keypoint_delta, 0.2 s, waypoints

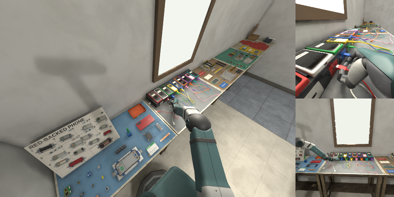R 225 804 641, -48 69 55, 74 -2 67, 4, tips 21 33 108, 18 57 110, 7 45 63. Base. Head 52 50. Camera 826, 0 77 64, 100 0 0

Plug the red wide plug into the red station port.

R500501501502499502495499496t501526480i506475478m500500500 E499500
